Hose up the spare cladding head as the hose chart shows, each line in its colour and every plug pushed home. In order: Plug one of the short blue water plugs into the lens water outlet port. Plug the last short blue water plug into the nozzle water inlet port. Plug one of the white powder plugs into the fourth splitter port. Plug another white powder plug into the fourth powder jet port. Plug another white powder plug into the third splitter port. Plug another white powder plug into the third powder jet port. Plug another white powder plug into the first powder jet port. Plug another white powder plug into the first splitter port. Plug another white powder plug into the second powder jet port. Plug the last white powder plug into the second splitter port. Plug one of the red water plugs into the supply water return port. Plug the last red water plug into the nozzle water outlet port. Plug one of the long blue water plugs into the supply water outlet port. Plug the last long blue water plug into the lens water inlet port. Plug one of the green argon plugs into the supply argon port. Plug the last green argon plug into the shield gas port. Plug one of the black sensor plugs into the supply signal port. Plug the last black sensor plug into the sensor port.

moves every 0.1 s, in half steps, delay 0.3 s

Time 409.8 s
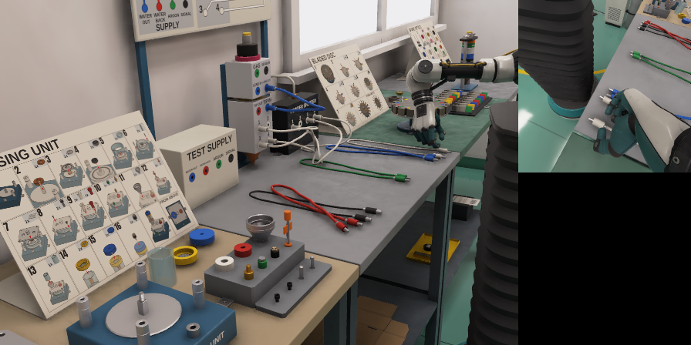C520 R635629658546588497451523416016t517525607i517567608m506544574r490540566l479539560e696570657

R507514503477500516500t500500501i499503501m500500501r500500501l500500501
R511528505465498523500
R511528502475498517500m500500502r500500502
R507520496
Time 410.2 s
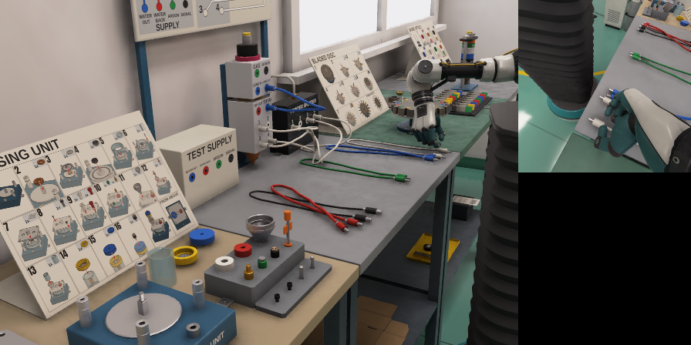C520 R635630658544589493451518415009t517529605i518563606m506543573r490540564l479539558e696570658

R504514495
R504512495
hold
hold
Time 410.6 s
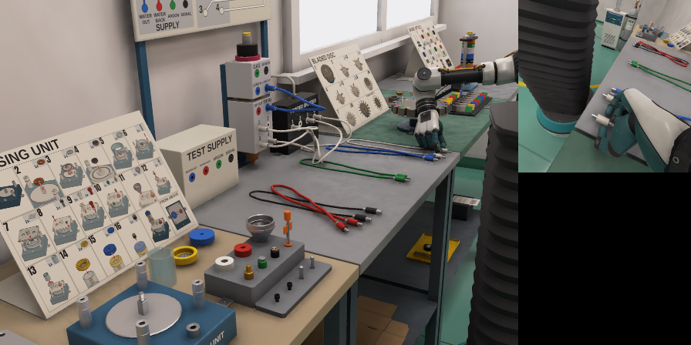C520 R637636658535591480451500413012t517527606i517566607m506543574r490540566l478539560e697570657

Rt500501501i500499501
R499498498t500505501i500496501
R499496498
Rt500504500i501495500
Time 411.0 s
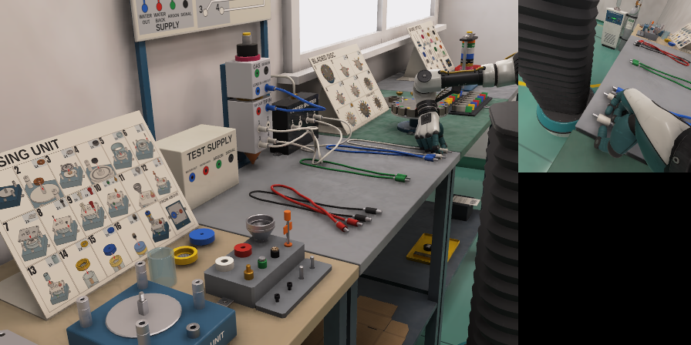C520 R637637658536591480451500413012t517528606i517566607m506543574r490540566l478539560e697571656

Ri501494500
Rt500501500i501494500
Rt500498499i500499499
Rt501507496i501492495m500500498r500500498l500500499
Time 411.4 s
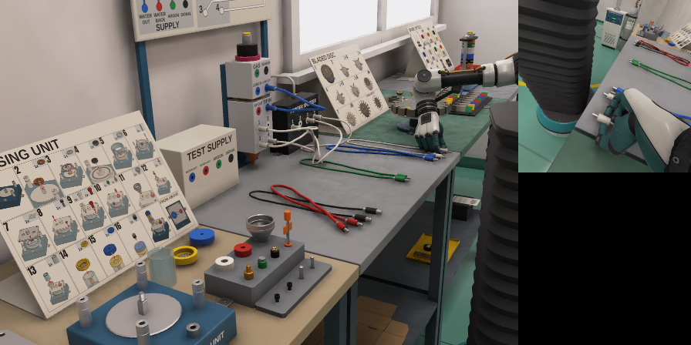C520 R637637658536591480451500413005t518532607i518561608m506543574r490540566l478539560e697571656

R500498500t502517490i503485489m500500497r500500497l501500497
Rt502518490i503485490m500500497r500500497
Rt501512494i502487494m500500497r500500497l501501497
Rt501509496i501490496m500500497r500500497l501501497
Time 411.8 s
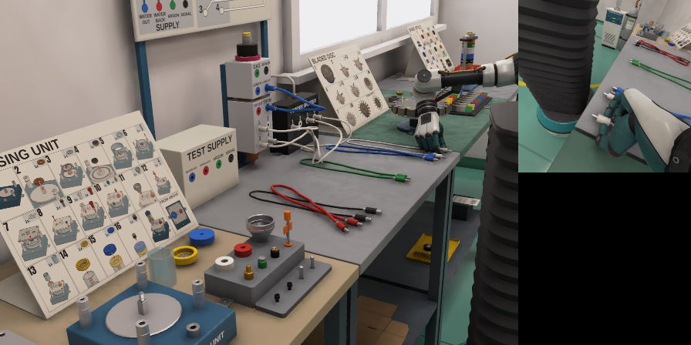C520 R637637658536591480451501413003t518533606i518558607m506543573r490540565l478539559e697571656

Rt501509496m500500497r500500497
Rt502510495m500500497r500500497l500500498
hold
Rt502510495m500500497r500501497l500500498
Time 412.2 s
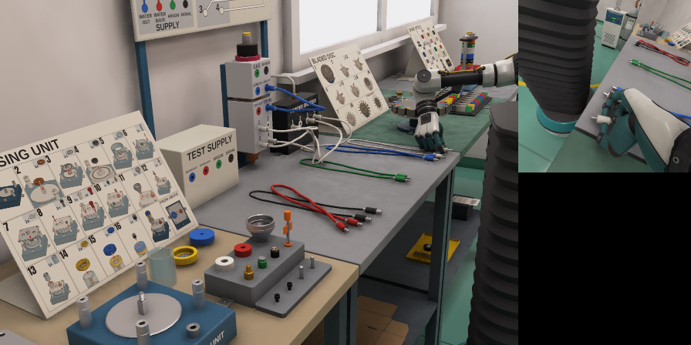C520 R637637658536591480451501413002t517534606i521557608m506543569r490540561l479540555e697571656

R502486499
R501462502m500500497l500501498
R496440505502504499500
R485424503504514492500m500501498r499501499l500501499
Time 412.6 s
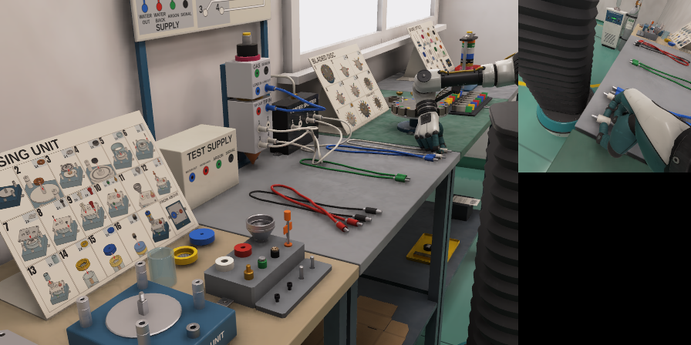C520 R637636658536591480451500413002t517534606i518558608m507544566r490541558l479540553e697571656

R472426502507528486500
R457444505511542481500t502511494i502489494m500501499r499501499
R451462506513550479500r500502499l500501500
R448472508513556479500t502510495i502490495
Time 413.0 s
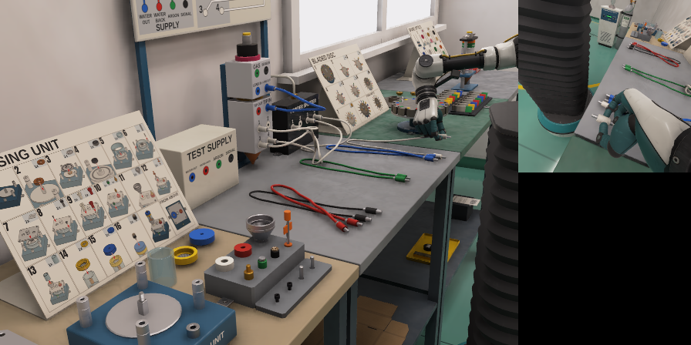C520 R635623659538590480445505417002t518534606i518558608m507544563r490542557l478541551e699559663

R449476510510558479500
R451480509507558481500t501511494i502489494
R452480508508558483500t501510495i502490495
R455482508506558484500i502490494
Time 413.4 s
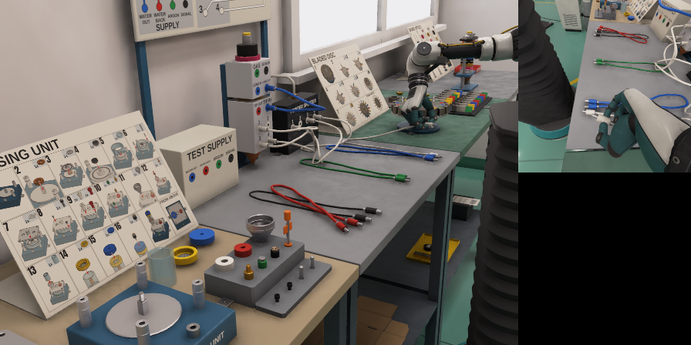C520 R624616660543586472420522445003t518534606i518558608m507545562r490543556l478542551e697555665

R455482508503558483500t502512494i503488493
R456484510502560484500t502510495i502490495
R462486508501554487500i500490494
R470488506499542491500i496490494
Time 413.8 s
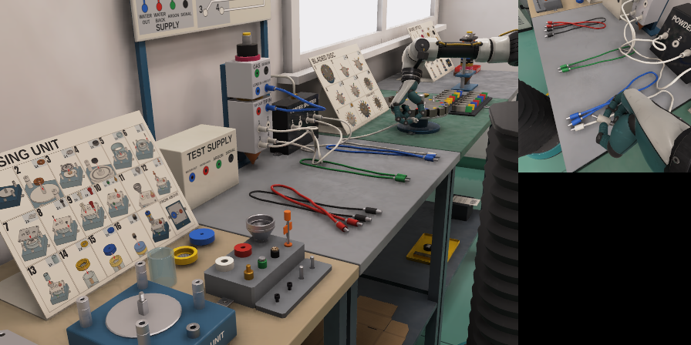C520 R615612662539583459408534480003t518534606i518558608m507545562r490543556l478542551e695558665

R482492502499528496500i499490494
R493494500501512497500
R499496498
hold
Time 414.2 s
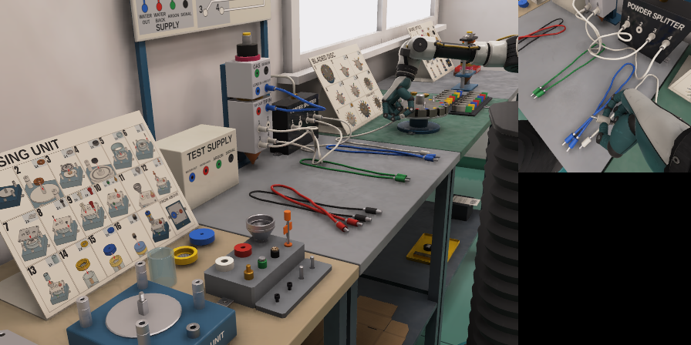C520 R606609664529579446411543516002t517534606i520558608m507545562r490543556l478542551e692562663

hold
B500500501
B500501510
B499502527
B498502544
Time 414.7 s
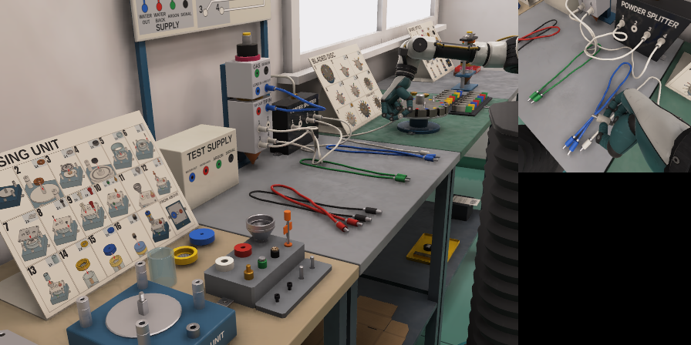C520 R605609664527579444413544520003t518534606i518558608m507545562r490543556l478542551e692563663

B498503556
B498504559
B499503556
B499502544
